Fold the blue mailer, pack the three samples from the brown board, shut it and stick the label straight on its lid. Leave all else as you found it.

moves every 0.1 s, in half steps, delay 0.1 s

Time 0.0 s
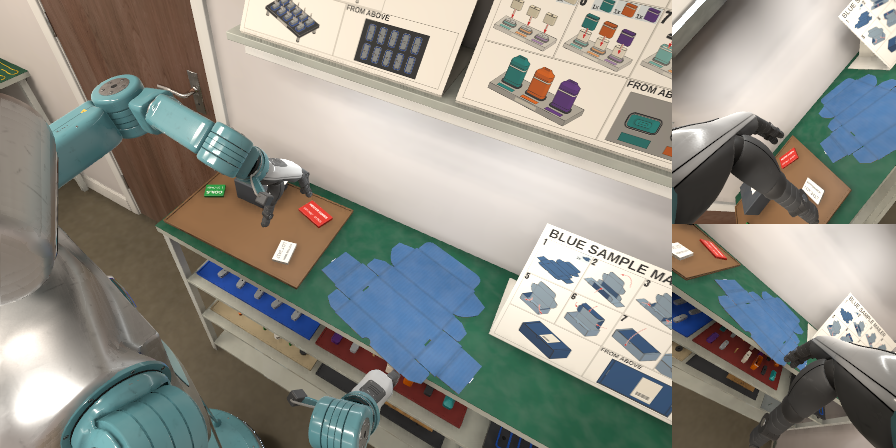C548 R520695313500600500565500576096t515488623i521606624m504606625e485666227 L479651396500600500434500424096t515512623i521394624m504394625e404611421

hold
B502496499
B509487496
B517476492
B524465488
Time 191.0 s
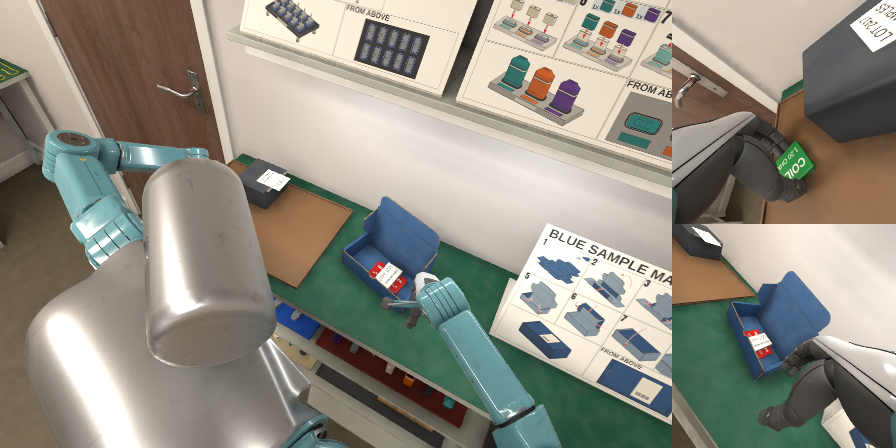C548 R548695364491600500530503595062t515508625i521585625m504585625e573655274 L413722480492600500506501400045t515485624i521425625m504426625e368639415

hold
R511498478t500506500i500494500m500495500 L500490500
R525494451t500511500i500489500m500489500 L502472501
R540490420t500512500i500488500m500488500 L506446500
R550488402500498500500t500504500i500498500m500499500 L511428497
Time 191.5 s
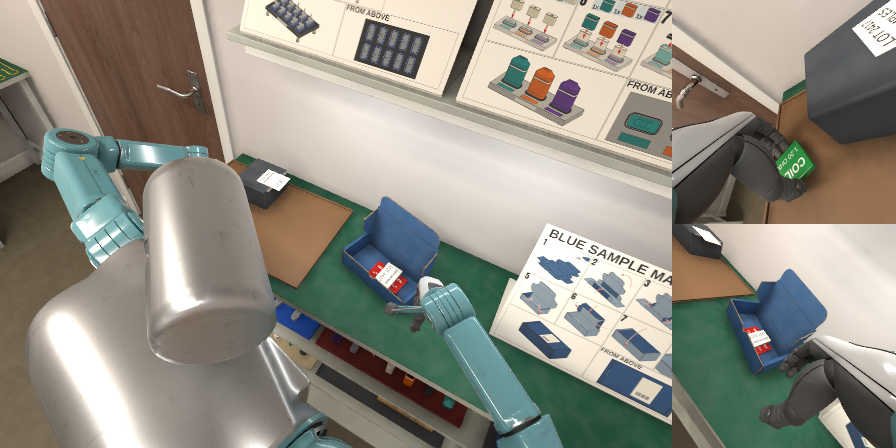C548 R551695360492600500530503595053t515512625i521580625m504581625e574654268 L413720480491600500506500400045t515485624i521425625m504426626e368637414

R548488408t501515497i500491498m500497499 L527414485
R538490426498498501500t500502500i500498500m500497500 L551410469500504500500
R526494447498498501500t500507499i500494500m500496500 L575436449500528500500
R519494464t501516496i500488498m500492499 L592468435500552500500
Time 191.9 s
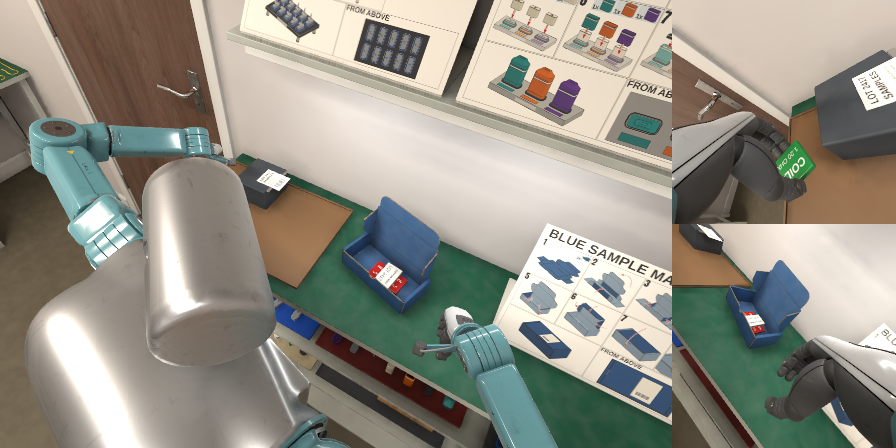C548 R560692341491600499529503596032t516525623i521570624m504574624e571649246 L419702477492600500505501400045t515485624i521425625m504426626e367630413

R510496480t500501500i500499500m500500501 L601486427498564499500
Rt499494501i500505501m500501501 L603492426498568499500
Rm500503501 L604494424500570500500
L604492424500570500500
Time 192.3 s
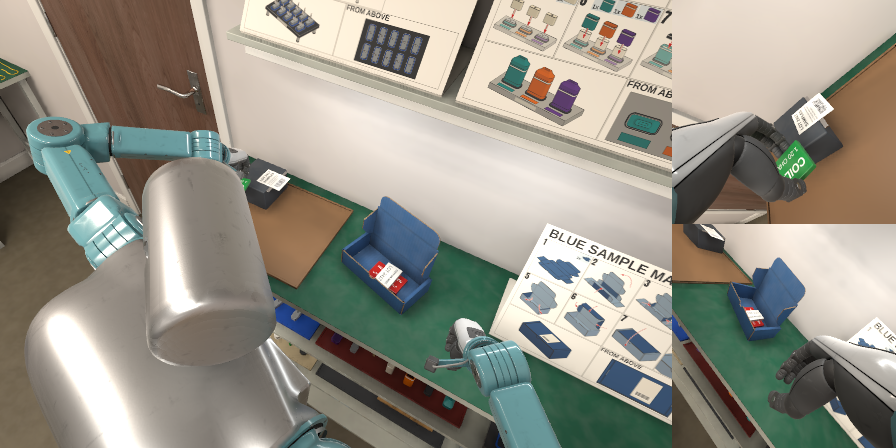C548 R562691336491600499528503596026t516528623i521568625m504571625e569647240 L439697462492600504462500407045t515485624i521425625m504426626e367631413

L604492424498568499500
L603492426498568499500e536572525
L601492425498568499500e553578526
L603492426500568500500e565578527
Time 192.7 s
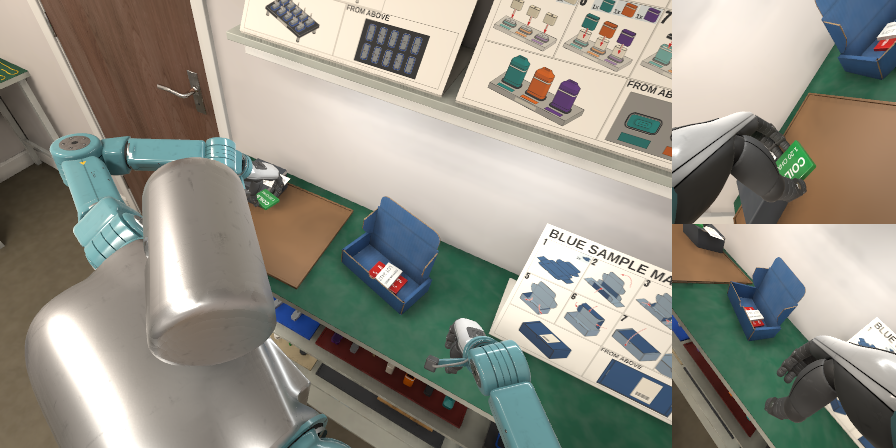C548 R562692336491600499528504596035t515522624i521572626m504572625e569647241 L461696446494600507422500437045t515485624i521425625m504426626e372644418

L601494425500568500500e578574527
L601492427501568498500e591566525
R502500501 L601492427498568499500
L601492425498568499500
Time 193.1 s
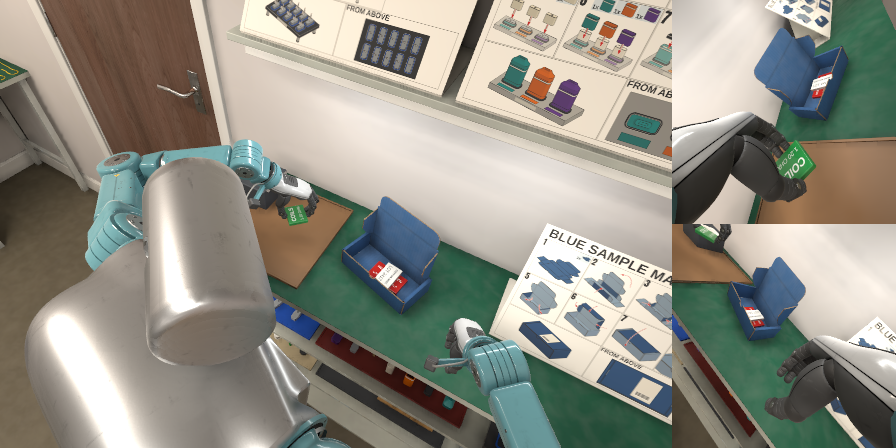C548 R562692336491600499528504596035t515522624i521572626m504572625e569647241 L483694430499600509401500483045t515485624i521425625m504426626e389660423

L603492426501570498500
L601492425501568498500
L601492425500568500500
L601492425500562500500
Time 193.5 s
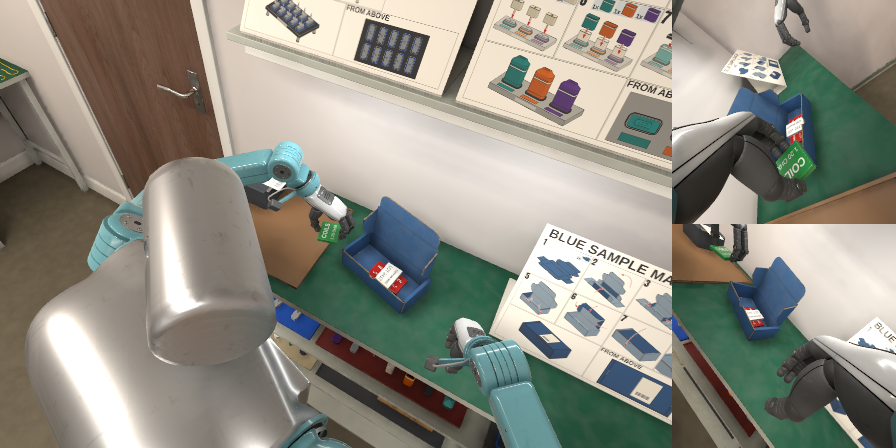C548 R563692336491600499528504596035t515522624i521572626m504572625e569647241 L505692414503600508406500533045t515485624i521425625m504426626e414668425

L603490426501540498500
L598492429t499483498
L583492439
L567494451
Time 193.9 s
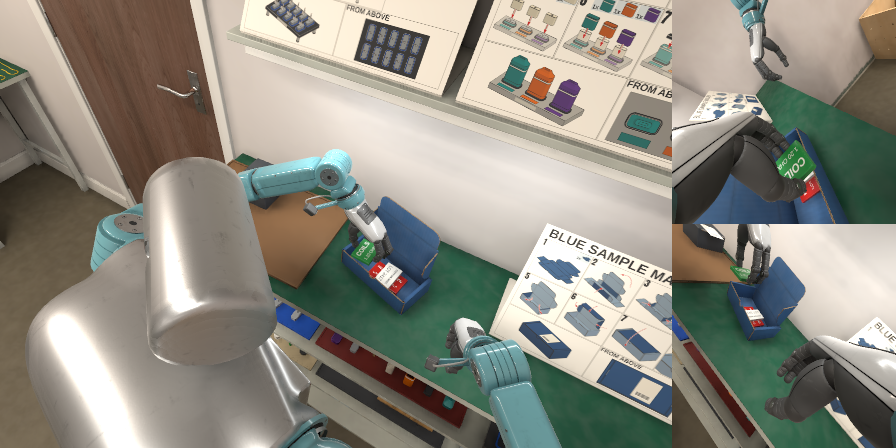C548 R563692336491600499528504596035t515522624i521572626m504572625e569647241 L526691398505600507420500560045t515485624i521425625m504426626e441668421

L550496465
L536498477
L519498487t501484498i500507499
Lt501485498i500506499
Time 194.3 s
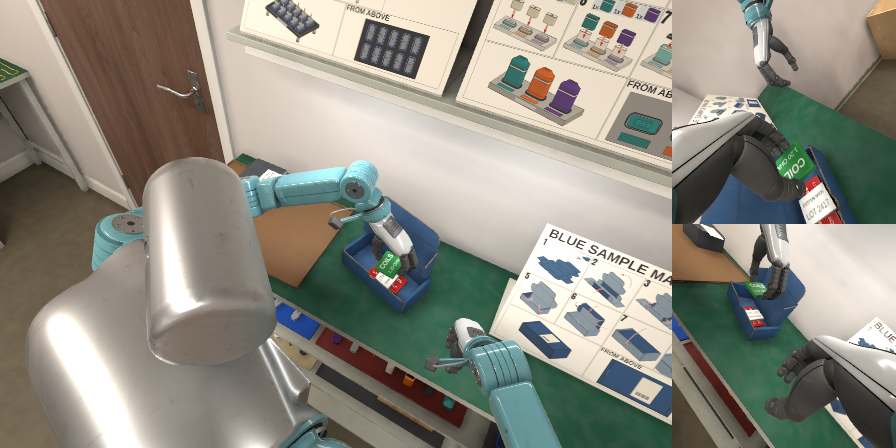C548 R563692336491600499528504596035t515522624i521572626m504572625e569647241 L538690389505600507420500560045t514485625i521425625m504426626e453666416

hold
hold
hold
B500504498
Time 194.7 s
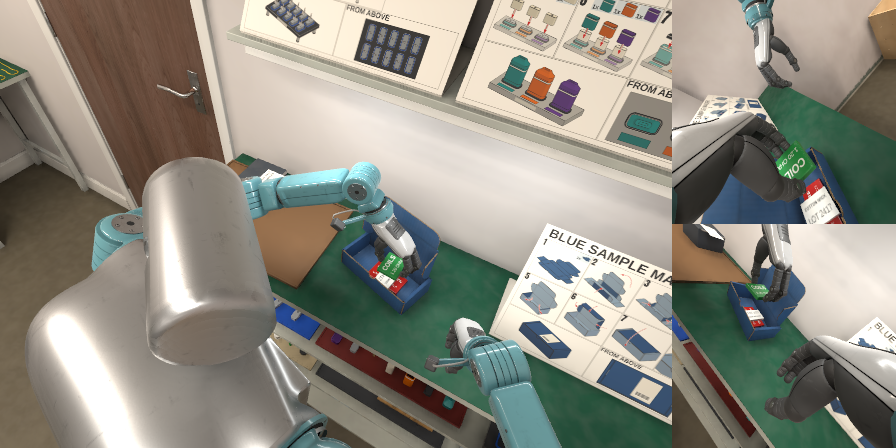C548 R563692336491600499528504596035t515522624i521572626m504572625e569647241 L539689389506600507420500560045t514486625i521425625m504426626e453666416

B499516493
B499531487
L494500505 B499538483
B499534485
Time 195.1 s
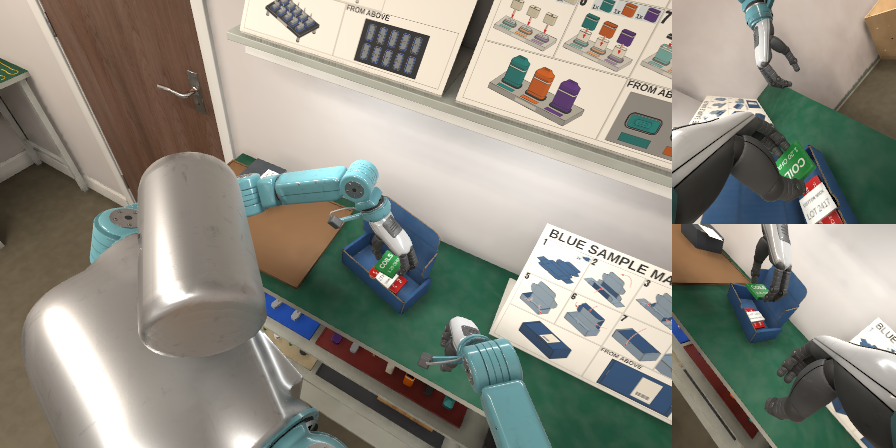C548 R559692338491600499530503595035t515522624i521572626m504572625e563647243 L536689391506600507421500561045t514486625i521425625m504426626e451666420

B499520491
hold
hold
hold
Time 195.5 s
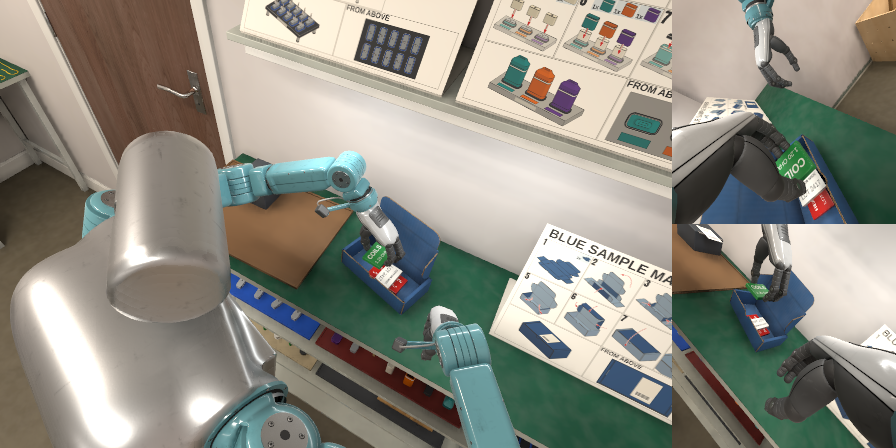C548 R552692341491600499533504594035t515522624i521572626m504572625e554647246 L531689396506600506423501564045t514486625i521425625m504426626e447666427

hold
hold
hold
hold
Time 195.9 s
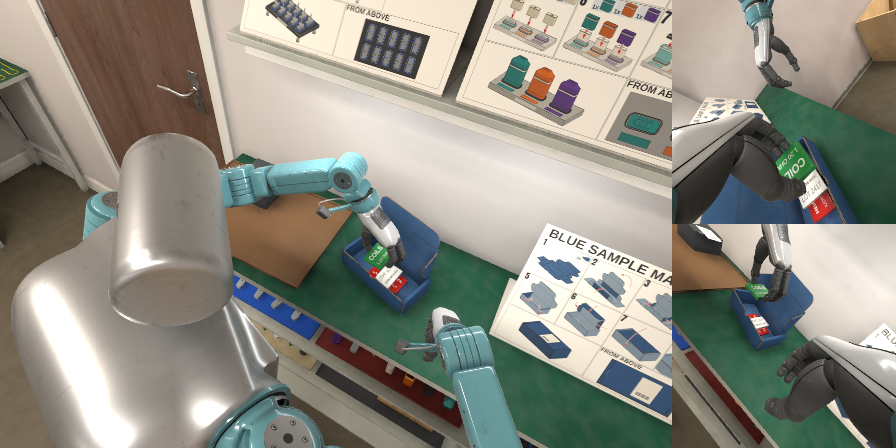C548 R553692341491600499533504594035t515522624i521572626m504572625e554647246 L531689395506600507423501564045t514486625i521425625m504426626e447666427

L507510506
L513522512
L522534519
L526546524
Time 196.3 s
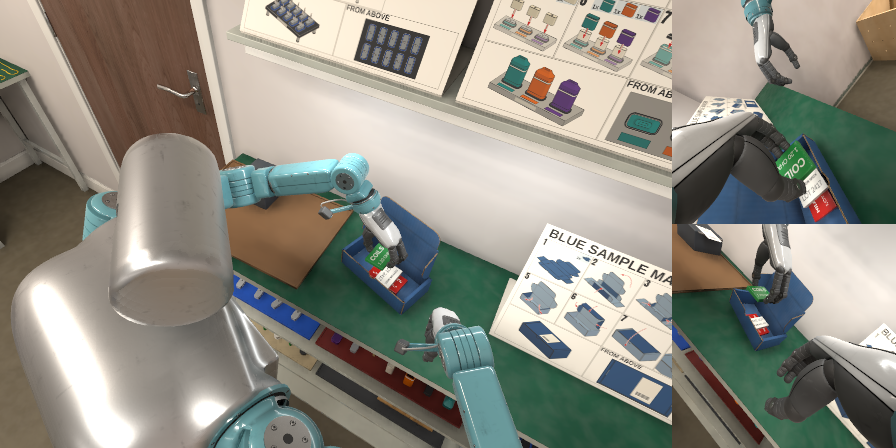C548 R553692341491600499533504594035t515522624i521572626m504572625e554647246 L533692397506600506423501564045t514486625i521425625m504426626e448667426

L531566530
L531582530
L523578521
L512566510
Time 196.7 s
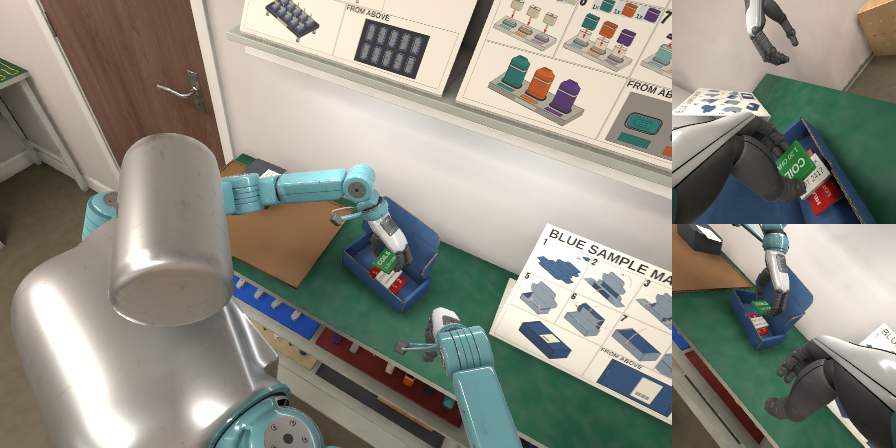C548 R553692341491600499533504594035t515522624i521572626m504572625e554647246 L539705402506600506423500564045t514486625i521425625m504426626e450670423

L505548506
L502536501
L500522500
L500514500
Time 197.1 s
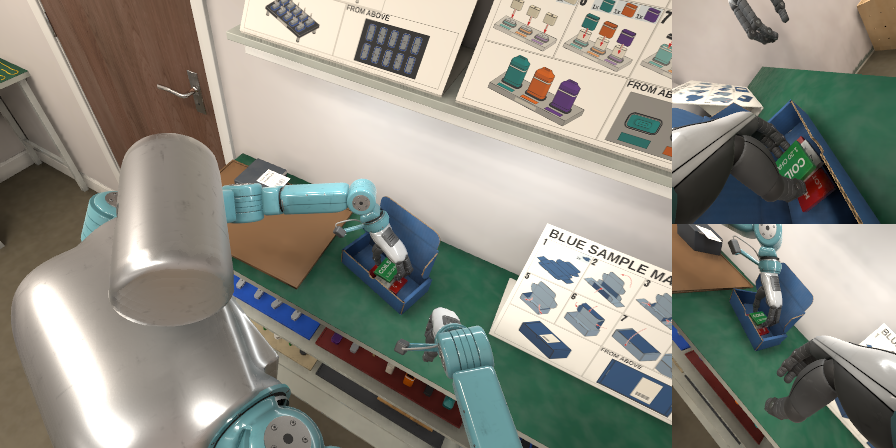C548 R553692341491600499533504594035t515522624i521572626m504572625e554647246 L541716404506600506423501564045t514486625i521425625m504426626e450674420

hold
L500502500
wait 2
Lt501492500i499503500m501505499
Lt500501500i500501500m500501500
Li500499500m500499500
Lt500501500i500498500m500498500
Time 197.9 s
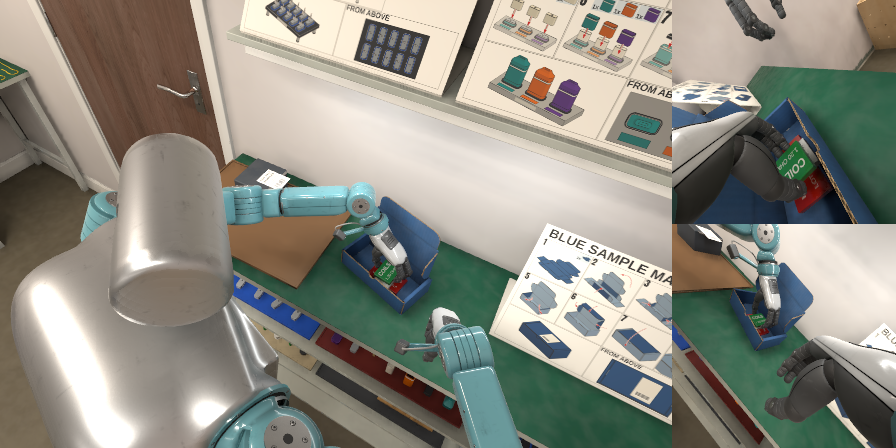C548 R553692341491600499533504594035t515522624i521572626m504572625e554647246 L541718404506600506423501564047t514487625i521425625m504426626e450675419

Lt500501500i500497500m500497500
Lt500502500i500497500m500497500
L500500500t500504500i500495500m500493500
Lt500501500
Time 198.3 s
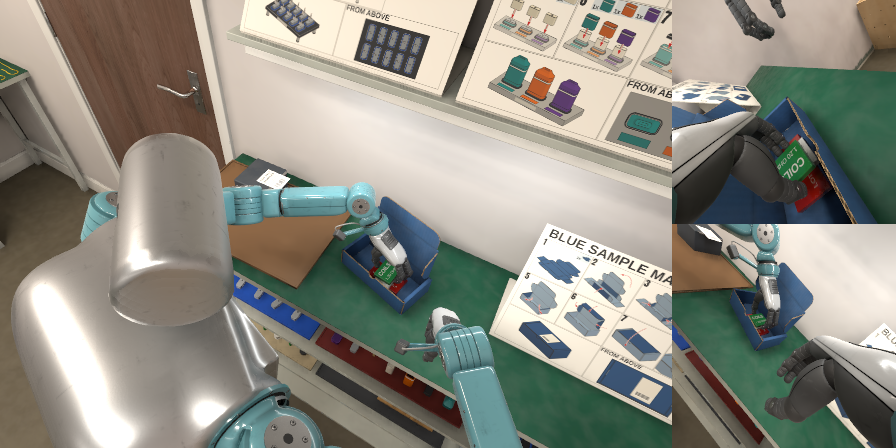C548 R553692341491600499533504594035t515522624i521572626m504572625e554647246 L541718404506600507423501564054t514489625i521421625m504421626e450675419

Lt501500500m500496500
hold
L500492500t501499500
L500476500
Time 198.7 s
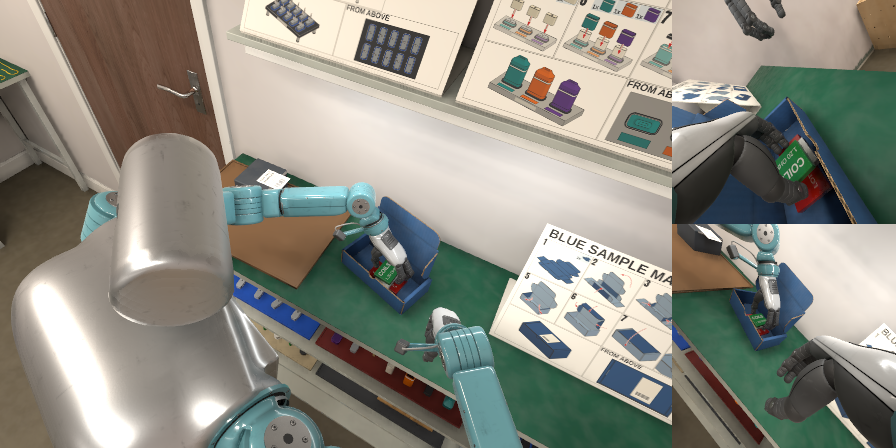C548 R553692341491600499533504594035t515522624i521572626m504572625e554647246 L541718404506600507423501564057t515490625i521418625m504417626e450675419

R499492518t500505500i500495500m500495500 L500454500t500494500i500505500m500506500
R495476553501502502500t501509498i500493498m500497499 L497430495t500489500
R491462587506512508500t500502500i500497500m500498500 L495406494498490501500i500505500
R489452607511524518500t501503499i500497499m500499499 L493384494491472502500t500496499i500505500m500506499
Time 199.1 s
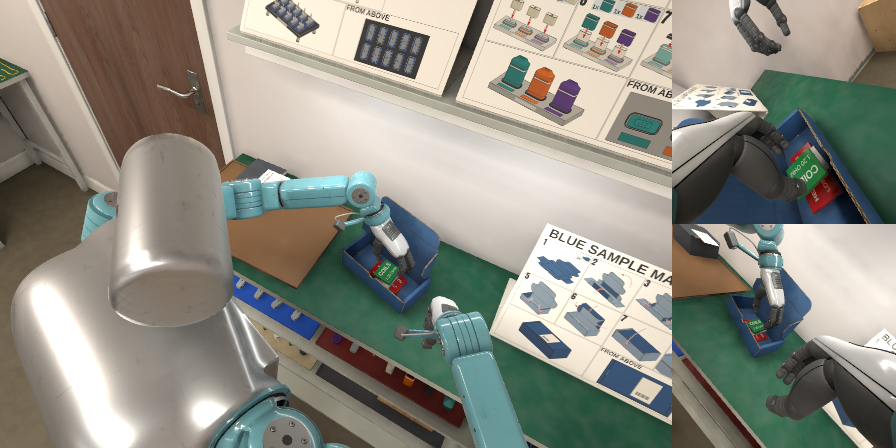C548 R552687351488599502536503593025t515528623i521567625m504569625e558648256 L540703403506600506421501561043t515481625i521423625m504423626e451670422

R487448615516532523500t501513497i500491498m500495499 L479380494485450502500t500497499i500505500
R486446617518534524500t500499500i500499500m500499500 L455390491480432503500i500501500m500502500e464476537
R484444618518534524500t501508498i500494499m500497499 L423420492477422501500t500493499i500503499m500501499
R478442617517534526500t499493502i500505502m500501501e499492604 L392456491475420501500t500501500i500501500m501500500
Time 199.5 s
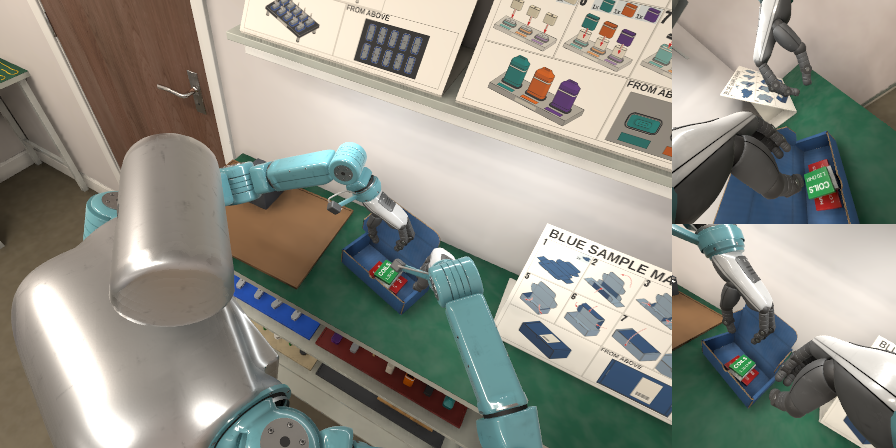C548 R549677374475596515555501584017t516532623i521563624m504566624e561650273 L533682401504600498404505527037t515479624i521426625m504426625e447665427

R485448616516534523500e491492602 L386486512474420503500t500496500i500505500m500502500
R504456616515532521500e486488598 L402500550476420503500t500503501i500500501
R523472605512522516500t500497501 L437508586476418503500t500496500i500502500m500501500
R542492583507510506500 L476518612476418503500t500502500i500499500
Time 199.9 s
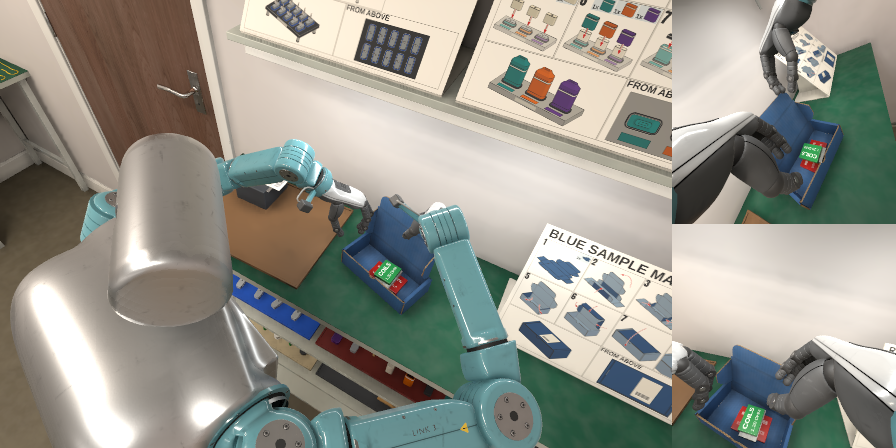C548 R547666399464588532572504569024t515528624i521566626m504567625e560648295 L512679407510598484405504468033t515477624i521429626m504428625e429669434

R543508559 L501544604478426504500t500502500i500499500
R534518535 L506586573482440503500
R520518518 L503608538487460500500
R508512507 L502606515496482501500
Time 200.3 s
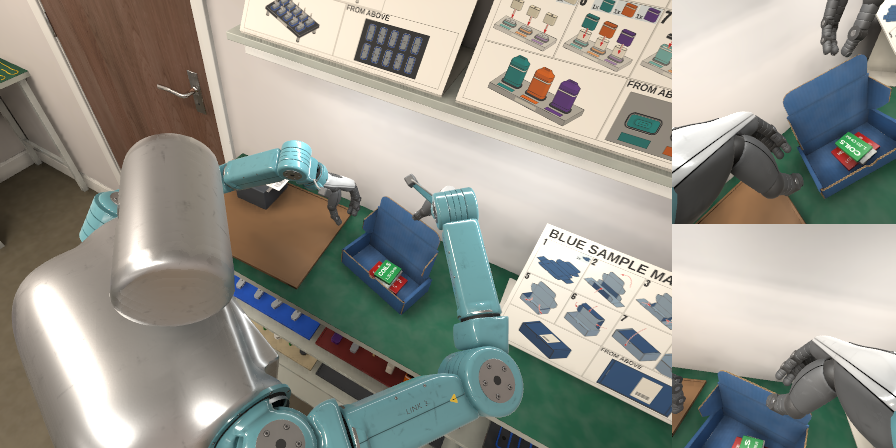C548 R555668411464587534574504568025t515527624i521566626m504567625e556648307 L512694426519595476433494426035t515478624i521428625m504428625e420677433

L509586498
L527558487
L530536484
L520528487
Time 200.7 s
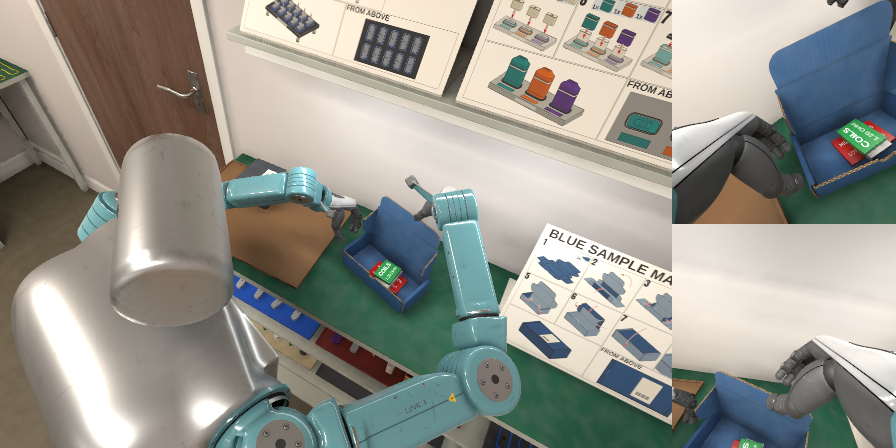C548 R555669411464587535574504568025t515527624i521566626m504567625e556648307 L515706425519595476435494424035t515478624i521428626m504428625e420682429

L506526493
L501526498
R500500500 L498528499
hold
